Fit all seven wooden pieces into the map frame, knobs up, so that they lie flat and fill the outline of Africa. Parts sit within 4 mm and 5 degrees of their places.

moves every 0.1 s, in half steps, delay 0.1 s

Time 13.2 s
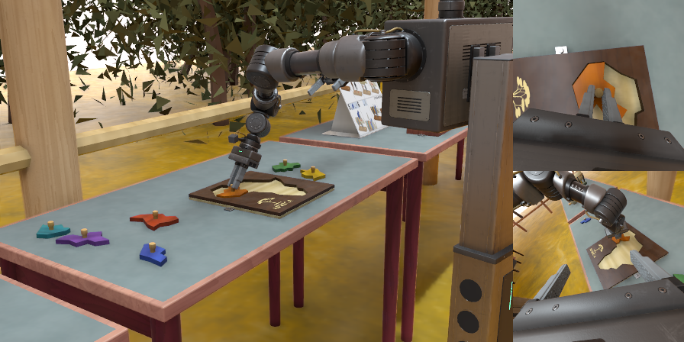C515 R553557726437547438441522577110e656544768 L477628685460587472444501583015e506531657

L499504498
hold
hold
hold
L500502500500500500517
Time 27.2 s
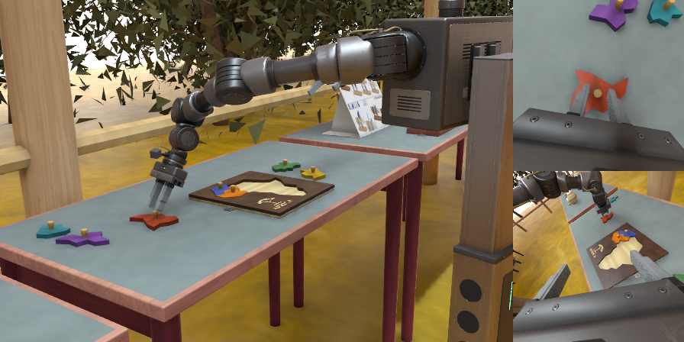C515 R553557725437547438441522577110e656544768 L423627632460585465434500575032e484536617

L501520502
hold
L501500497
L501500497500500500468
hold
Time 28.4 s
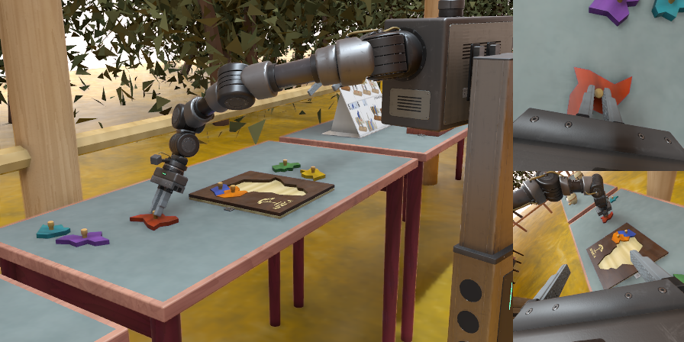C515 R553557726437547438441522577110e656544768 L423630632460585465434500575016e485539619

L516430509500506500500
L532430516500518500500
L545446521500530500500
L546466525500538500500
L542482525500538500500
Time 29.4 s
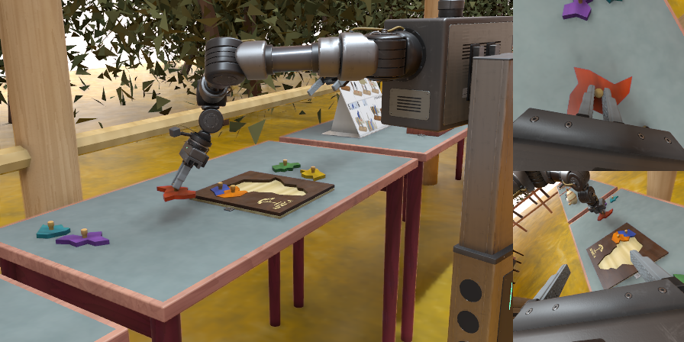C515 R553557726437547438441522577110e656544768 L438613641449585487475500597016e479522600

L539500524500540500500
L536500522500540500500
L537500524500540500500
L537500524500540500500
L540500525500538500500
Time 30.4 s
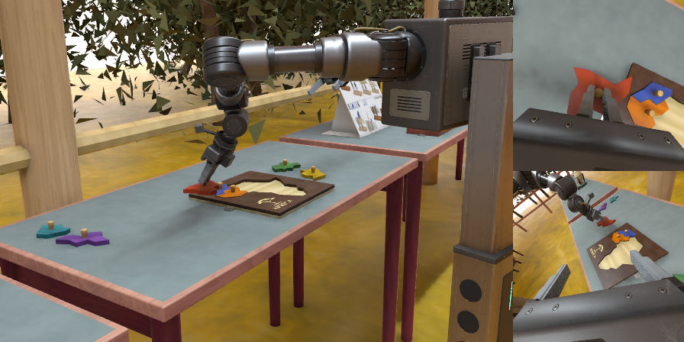C515 R553557726437547438441522577110e656544768 L458613654452585522543501590016e479521585

L538498526502538499500
L540500525500540500500
L540500527500540500500
L539500528500540500500
L539500528502540499500
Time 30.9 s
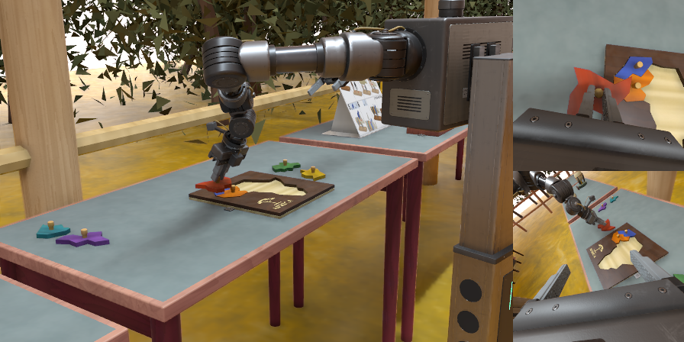C515 R553557726437547438441522577110e656544768 L467613660462585537571501570016e480522582

L537498529502538499500
L537498529500538500500
L537500529500540500500
L537500531500540500500e496494512
L537500531500540500500
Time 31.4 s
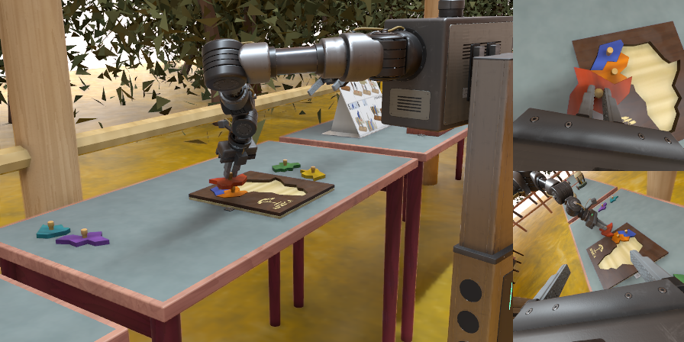C515 R553557726437547438441522577110e656544768 L477613668478585548591501541016e480523581

L536498531500540500500
L535498529499540498500
L533498530499538498500
L534498532500538500500
L534500532500538500500
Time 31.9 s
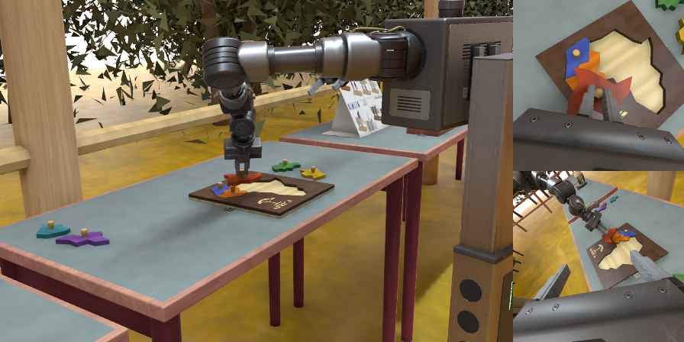C515 R553557726437547438441522577110e656544768 L486613676496585552600500507016e479522586

L532500533500540500500
L530500533500540500500
L530500533502540499500
L528500534500538500500
L526498533500538500500
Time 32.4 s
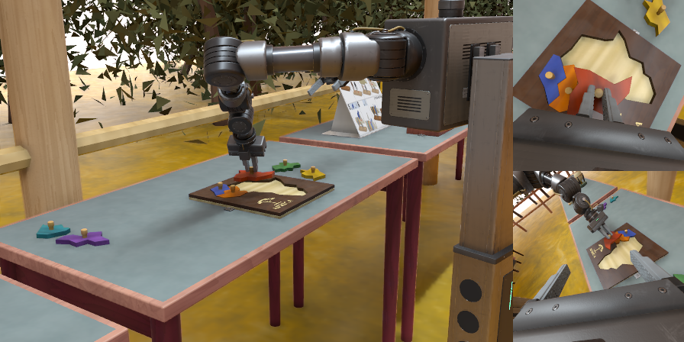C515 R553557726437547438441522577110e656544768 L494613684514585551596500473016e479522595

L524498536500540500500e503486559
L524500534500540500500e506488560
L524498536500540500500
L526500533500538500500
L524500534500538500500
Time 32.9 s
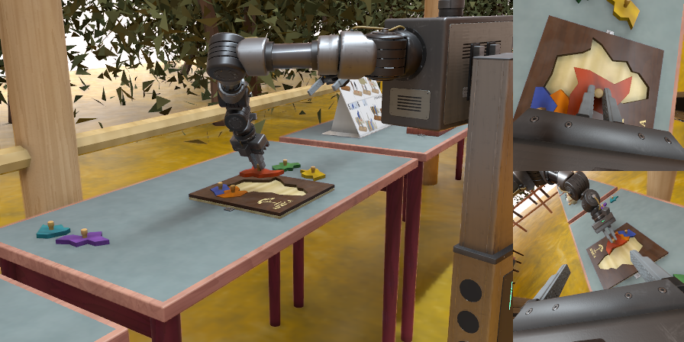C515 R553557726437547438441522577110e656544768 L500613693531585543581500441016e481520610

L524498534500538500500
L526500539500538500500
L532512550500536500500
L536524559500532500500
L530538555500522500500
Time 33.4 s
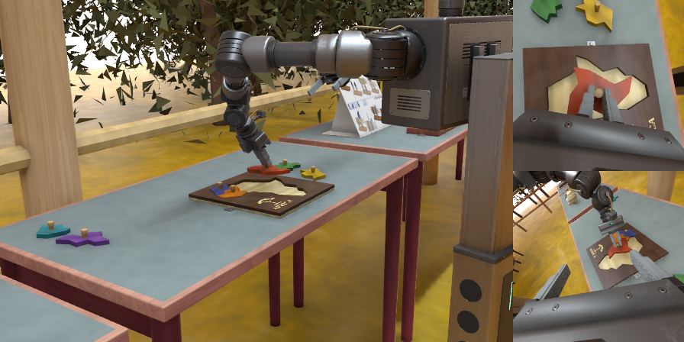C515 R553557726437547438441522577110e656544768 L507614703544585530557500418016e486520628

L519546538
L510546515
L503532503
L499516498
hold
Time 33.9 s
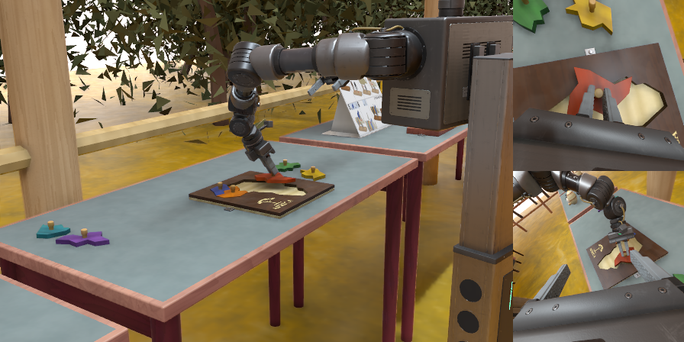C515 R553557726437547438441522577110e656544768 L511624711546585526549500413016e492528640

L501500502
hold
hold
hold
hold
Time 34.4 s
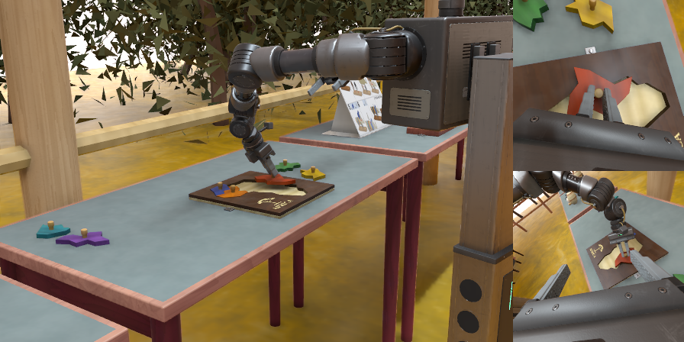C515 R553557726437547438441522577110e656544768 L512625712546585526549500413016e493528640

L499498498
hold
hold
hold
hold
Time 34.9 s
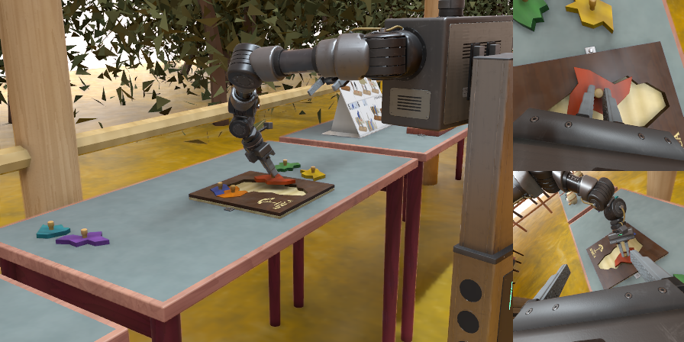C515 R553557726437547438441522577110e656544768 L511625711546585526549500413016e493528640

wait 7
L502500499
L502502499
L502506499
L500508500
L500510500
L500510500
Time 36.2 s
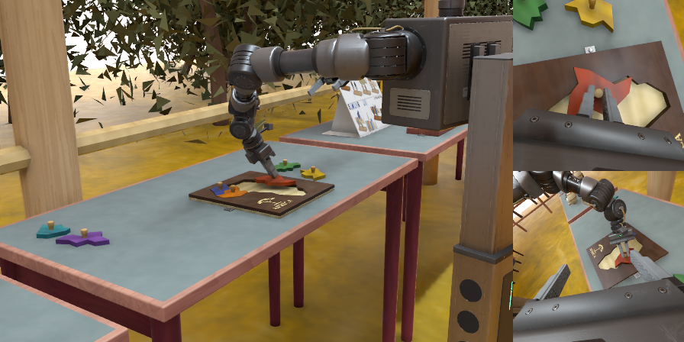C515 R553557726437547438441522577110e656544768 L512626711546585526549500413016e493529640

L503510501
L503510503
L504508505
L501506504
L501504504
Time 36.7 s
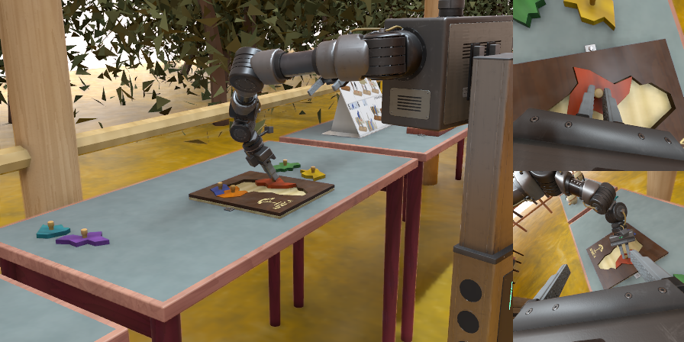C515 R553557726437547438441522577110e656544768 L512629712546585526549500413016e494531642

hold
hold
hold
L502502499500500500516
hold
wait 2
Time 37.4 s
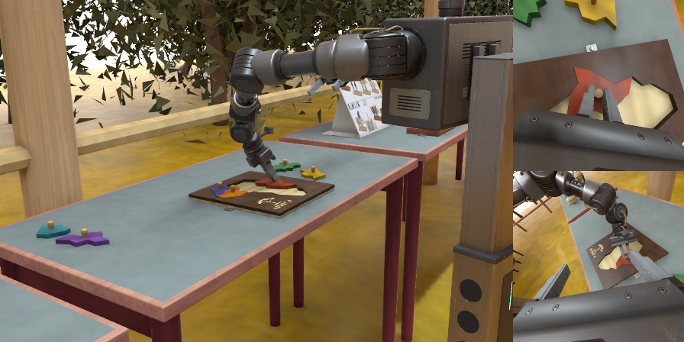C515 R553557726437547438441522577110e656544768 L512629712546585526549500413021e494532642

hold
hold
L500492500
L500478500
L507460506
L517444517500498500500
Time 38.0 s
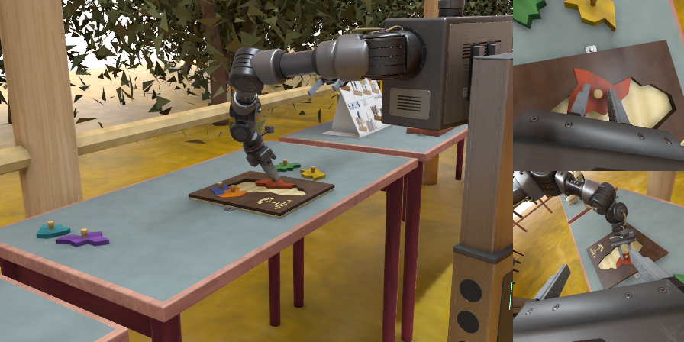C515 R553557726437547438441522577110e656544768 L512627712546585526549500413032e494530641

L540444536500496500500
L563462559500490500500
L580484574500486500500
L589496581500486500500
L587500580500486500500
